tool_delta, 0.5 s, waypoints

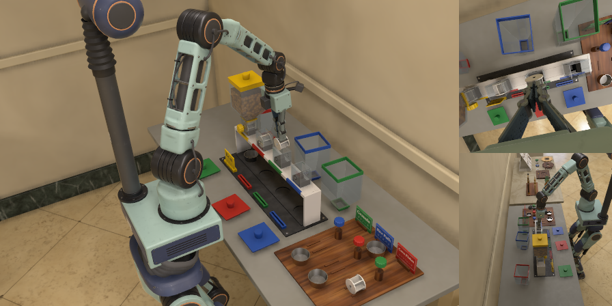R 106 934 1451, 9 99 4, 43 0 -90, 1. Base. Camera 1945, -4 57 82, 100 8 0

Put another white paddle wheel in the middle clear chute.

R497501505500500500499 B500500500
